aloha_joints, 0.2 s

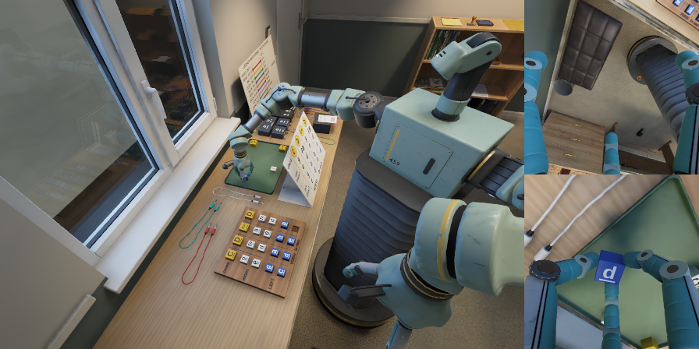R joints 61 77 -93 75 -106 68 -76, 376 -607 873, 0 0 -100, -58 -81 0, 32, tips 0 -24 146, 21 12 147, -21 12 147. L joints 126 25 -108 63 -108 131 -101, 559 208 1352, 0 0 -100, 0 -100 0, 142, tips 0 82 147, 71 -41 147, -71 -41 147. Torso joints 490. Base. Camera 776 196 1820, -37 -58 -73, -81 59 -6
[2.199, 0.439, -1.878, 1.092, -1.888, 2.280, -1.771, 1.00, 0.000, 0.082, 0.147, 0.071, -0.041, 0.147, -0.071, -0.041, 0.147, 1.058, 1.340, -1.620, 1.302, -1.856, 1.180, -1.323, 0.22, 0.000, -0.024, 0.146, 0.021, 0.012, 0.147, -0.021, 0.012, 0.147, 0.490, 0.000, 0.000, 0.000]

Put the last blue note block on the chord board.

[2.198, 0.437, -1.879, 1.087, -1.888, 2.280, -1.773, 1.00, 0.000, 0.082, 0.147, 0.071, -0.041, 0.147, -0.071, -0.041, 0.147, 1.088, 1.328, -1.612, 1.526, -2.014, 1.238, -0.955, 0.12, 0.000, -0.019, 0.145, 0.013, 0.007, 0.144, -0.013, 0.008, 0.144, 0.490, 0.000, 0.000, 0.000]
